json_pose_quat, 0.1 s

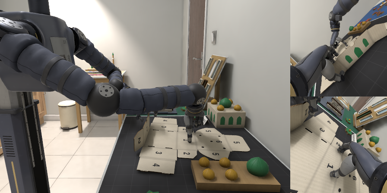R 614 19 16, 1 1 -100, 9 100 1, 80, tips 15 -3 124, 23 92 126, 7 92 124, -10 41 65, -21 39 59. L 442 80 59, 42 -17 -89, -82 34 -45, 39, tips 15 -10 115, 15 -84 116, 6 -44 74, -10 -40 66, -21 -39 60. Base. Camera 532 -797 378, -12 96 -24, 99 11 -2
{"right": {"position": [0.614, 0.019, 0.016], "rotation": [0.005, 0.043, 0.999, 0.005], "gripper": 0.080, "thumb": [0.015, -0.003, 0.124], "index": [0.023, 0.092, 0.126], "middle": [0.007, 0.092, 0.124], "ring": [-0.010, 0.041, 0.065], "little": [-0.021, 0.039, 0.059]}, "left": {"position": [0.442, 0.080, 0.059], "rotation": [0.132, -0.540, 0.808, -0.193], "gripper": 0.039, "thumb": [0.015, -0.010, 0.115], "index": [0.015, -0.084, 0.116], "middle": [0.006, -0.044, 0.074], "ring": [-0.010, -0.040, 0.066], "little": [-0.021, -0.039, 0.060]}, "base": [0.000, 0.000, 0.000]}

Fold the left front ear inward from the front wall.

{"right": {"position": [0.613, 0.015, -0.002], "rotation": [0.000, 0.044, 0.999, 0.000], "thumb": [0.015, 0.000, 0.125], "index": [0.023, 0.094, 0.126], "middle": [0.006, 0.094, 0.125], "ring": [-0.010, 0.041, 0.064], "little": [-0.021, 0.039, 0.058]}, "left": {"position": [0.439, 0.094, 0.052], "rotation": [0.126, -0.526, 0.817, -0.198], "index": [0.015, -0.083, 0.116], "middle": [0.006, -0.043, 0.075], "little": [-0.021, -0.038, 0.061]}}
